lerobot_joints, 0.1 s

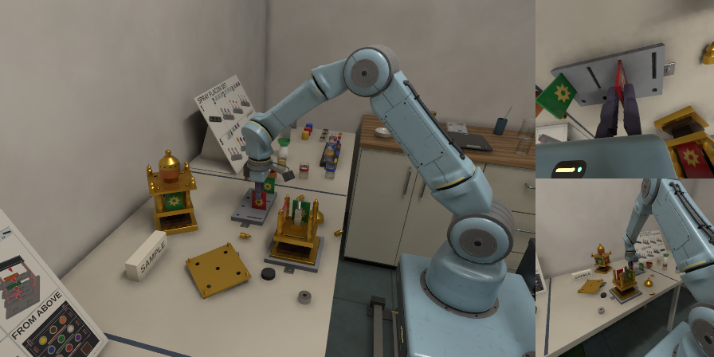R joints 18 39 4 93 -18 56 -27, 591 -148 65, 0 0 -100, 0 100 0, 9. Torso joints 507. Base. Camera 347 725 590, 22 -86 -46, -96 -26 3
{"j1.pos": 17.8, "j2.pos": 39.4, "j3.pos": 3.7, "j4.pos": 93.2, "j5.pos": -18.3, "j6.pos": 55.6, "j7.pos": -27.1, "grip.pos": 12, "t1.pos": 507.1, "forward.pos": 0.0, "left.pos": 0.0, "turn_left.pos": 0.0}

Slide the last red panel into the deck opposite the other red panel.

{"j1.pos": 17.8, "j2.pos": 39.7, "j3.pos": 3.5, "j4.pos": 93.3, "j5.pos": -18.1, "j6.pos": 55.0, "j7.pos": -26.8, "grip.pos": 12, "t1.pos": 507.1, "forward.pos": 0.0, "left.pos": 0.2, "turn_left.pos": 0.0}
